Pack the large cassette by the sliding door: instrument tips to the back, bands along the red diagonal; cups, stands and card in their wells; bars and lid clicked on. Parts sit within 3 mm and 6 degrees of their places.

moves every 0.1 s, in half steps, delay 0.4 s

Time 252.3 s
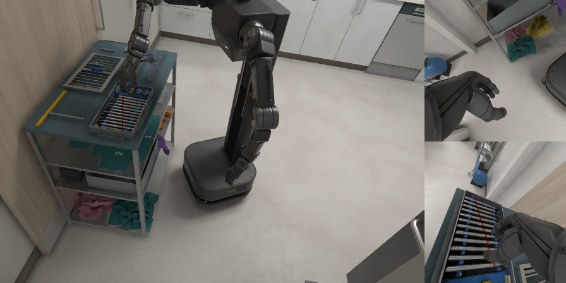C546 R429713528507600501438505421033t513516605i520563606m506562606r492534555l482533550e445637615 L561805477524597509590474536030t513482605i518439605m503440605r490439602l477438592e571685462

B540559500
B540559500
B540558500
B539557500
B537554500
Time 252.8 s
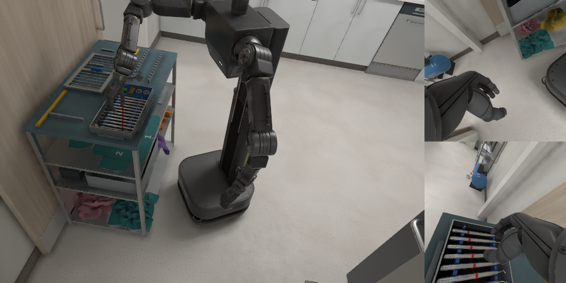C546 R421714493507600501438505421033t513516605i520563606m506562606r492534555l482533550e438637580 L553805442524597510590474536030t513482605i518439605m503440605r490439602l477438592e563685427

B534551500
B531547500
B528542500
B525536500
B521531500
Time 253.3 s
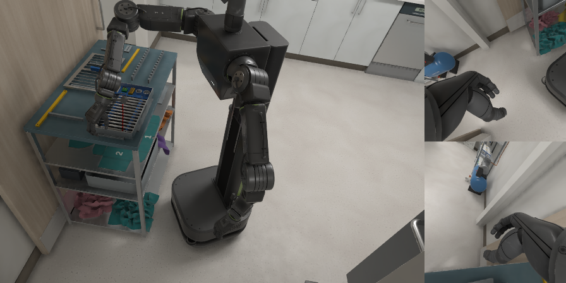C546 R413714456507600501438505422033t513516605i520563606m506562606r492534555l482533550e430637543 L545805405524597510590474536030t513482605i518439605m503440605r490439602l477438592e555685391

B517525500
B513518500
B508511500
hold
hold
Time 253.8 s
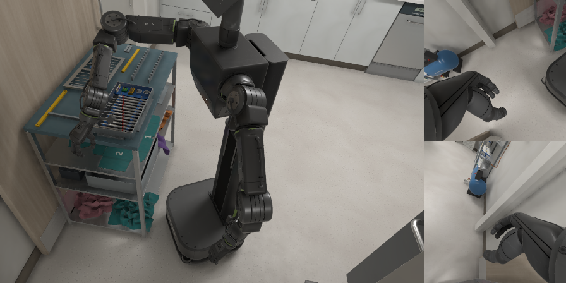C546 R408714431507600501438505422033t513516605i520563606m506562606r492534555l482533550e424637518 L540805379524597510590474536030t513482605i518439605m503440605r490439602l477438592e550685365

hold
hold
hold
hold
hold
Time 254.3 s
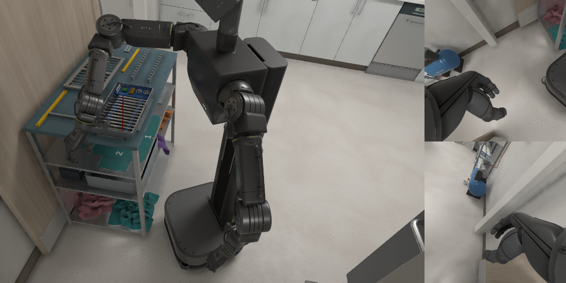C546 R406713425507600501438505422033t513516605i520563606m506562606r492534555l482533550e423637512 L538805373524597510590474536030t513482605i518439605m503440605r490439602l477438592e548685359

hold
hold
R487500524500506500500t500502500i500498500m500499500
R468502549500516502500t500507499i500496499m500496499r500500499l500500499
R444506583500526502500t500502500i500497500m500497500r499500500l500501500
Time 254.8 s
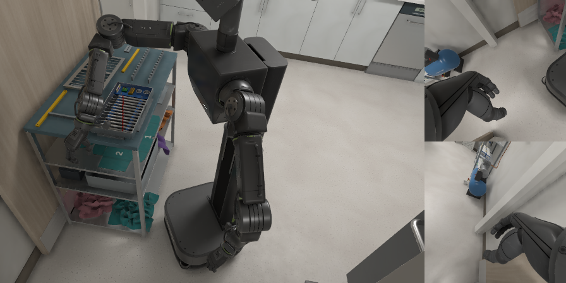C546 R406714424507600501438505421033t513516605i520563606m506562606r492534555l482533550e423637511 L538805373524597510590474536030t513482605i518439605m503440605r490439602l477438592e548685359

R426508610500534502500t500504499i500497499m500497499e502502576
R415510628500540502500t501509498i500494499m499495499r500500498l500500499e506502587
R409508637500542502500t500502500i500499500m500499500r501500500l500499500e510498585
R406508639501544504500t500506499i500497500m500497499r500500499l500500499
R406510639501544504500t499495502i500503501m500503501r500500501l500500501
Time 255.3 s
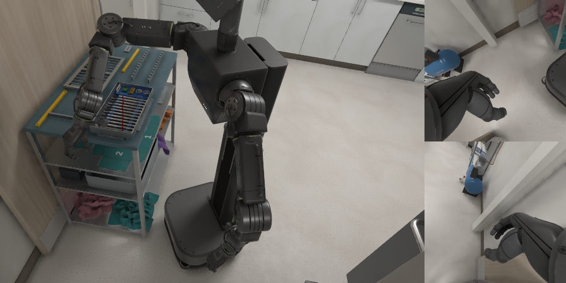C546 R402714431506600500433504426026t513520604i520560605m506559605r492534555l482533550e423638517 L538805373524597510590474536030t513482605i518439605m503440605r490439602l477438592e548685359

R406510639501544504500t500495501
R406510639502544502500t500495501e516506556
R406510641502544502500m500501500e512502543
R406510639504544503500
R406510639503546505500
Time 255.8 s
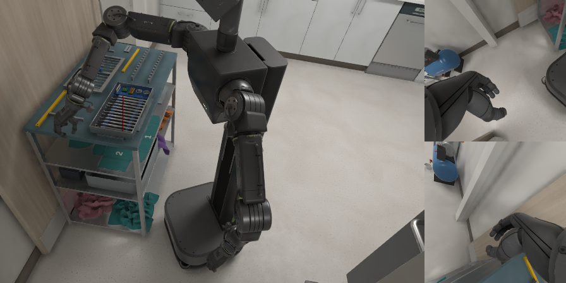C546 R383716457504600498414503449018t513525604i520556605m505556604r492534555l482533549e424638534 L538805373524597510590474536030t513482605i518439605m503440605r490439602l477438592e548685359

R406510639504546503500
R406508639504544503500
R407510637504544503500e498522491
R415514626503540505500e494526480
R427522608501536504500e490532468
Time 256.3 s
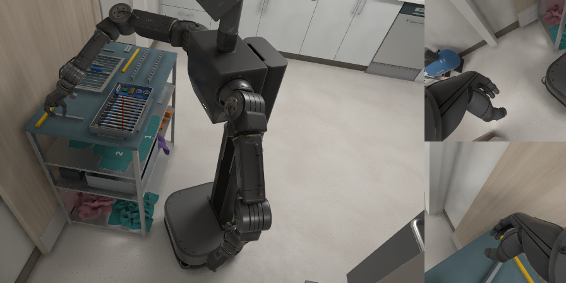C546 R363719486502600498402502478026t513520605i520559606m505559605r492534555l482533550e427640544 L538805373524597510590474536030t513482605i518439605m503440605r490439602l477438592e548685359

R449538576502524502500
R472554541502514502500
R489554516
R497542504
hold
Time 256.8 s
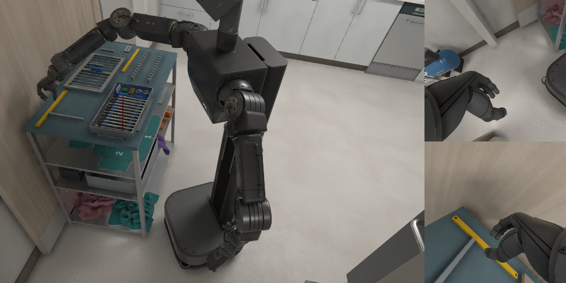C546 R344722513501600499400501508026t513520605i520559606m505559605r492534555l482533550e427645543 L538805373524597509590474536030t513482605i518439605m503440605r490439602l477438592e548685359

hold
hold
hold
hold
hold
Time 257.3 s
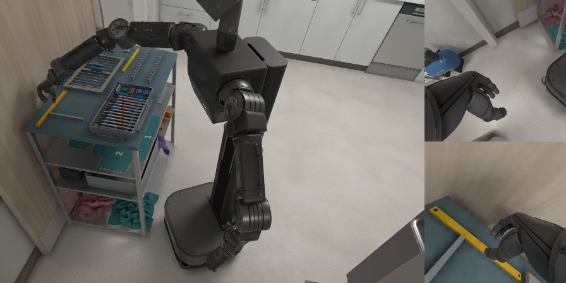C546 R340731518500600500401500514026t513520605i520559606m505559605r492534555l482533550e427652538 L538805373524597509590474536030t513482605i518439605m503440605r490439602l477438592e548685359

R504498499
R505498497
hold
hold
hold
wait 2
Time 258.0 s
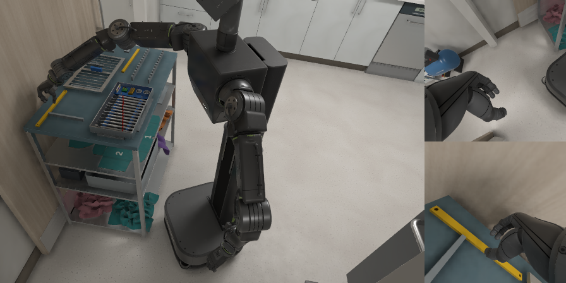C546 R340731518500600500401500514026t513520605i520559606m505559605r492534555l482533550e427652537 L538805373524597509590474536030t513482605i518439605m503440605r490439602l477438592e548685359

hold
R504514499
R506530499
R506540499
R506540501
R504528501
Rt500503500i500496500m500498500
Rt500505500i500494500m500495500
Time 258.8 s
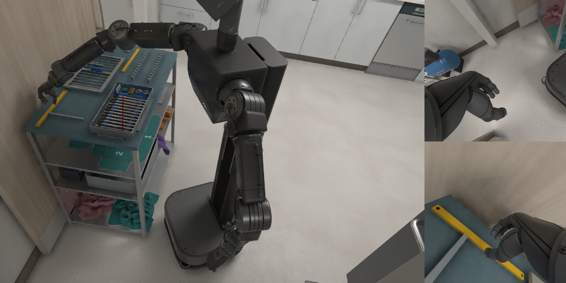C546 R340733517500600500401500514026t513520605i520559606m505559605r492534555l482533550e427654536 L538805373524597509590474536030t513482605i518439605m503440605r490439602l477438592e548685359

Rt500505500i500494500
Rt500505500i500494500m500495500
Rt500504500i500494500m500495500
Rt500504500i500494500m500495500
Rt500501500i500498499m500495500
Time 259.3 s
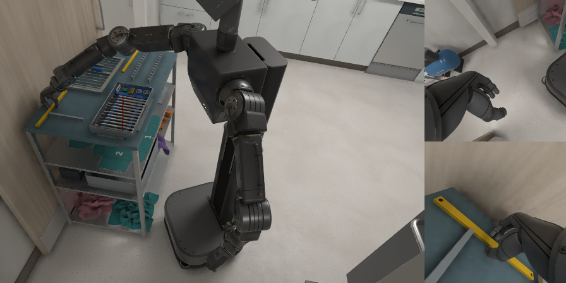C546 R341739517500600500401500514021t513523605i520556606m505557605r492534555l482533550e427658534 L538805373524597509590474536030t513482605i518439605m503440605r490439602l477438592e548685359

Rt500500499m500497500
Rt500507498i499495498m500499499
Rt501512497i499493499m500497498r500500498l500500498
R502494500t501515495i499492498m500496497l501500498
R502472500t501514496r500500497
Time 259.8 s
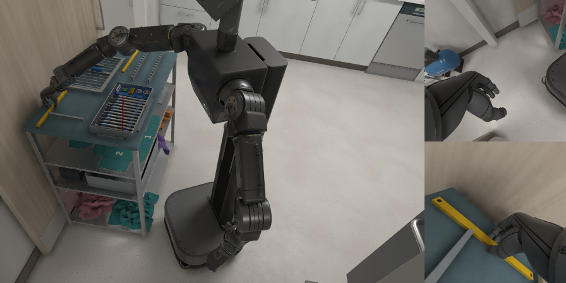C546 R341738517500600500401500514011t513526605i520550606m505550606r492534555l482533550e427658534 L538805373524597509590474536030t513482605i518439605m503440605r490439602l477438592e548685359

R504446501l501501498
R514418501m499495498r500500498e501432549
R533408500r500500498l500500498
R571428499
R610456498t502513496r500500498l500500498
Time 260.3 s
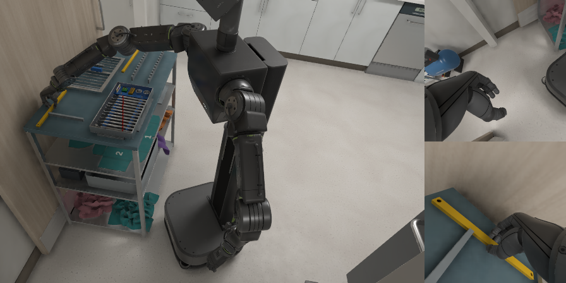C546 R341738517500600500401500514009t513527604i521549606m506550605r492534553l482533548e427657534 L538805373524597509590474536030t513482605i518439605m503440605r490439602l477438592e548685359

R637480495
R650492494r500500498l500501498
R654496493
R654496493
R654498493t503513496r500501499l500501499
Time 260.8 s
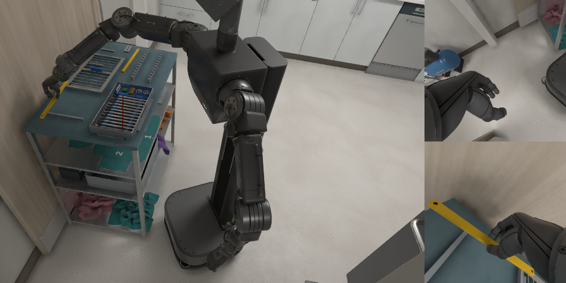C546 R350723517499600500401499514009t512527604i521549606m505550605r492534551l482533546e430643549 L538805373524597510590474536030t513482605i518439605m503440605r490439602l477438592e548685359

R654498493
R652500494
R645502495
R619516496i498492497m500495498r499501499
R586528496
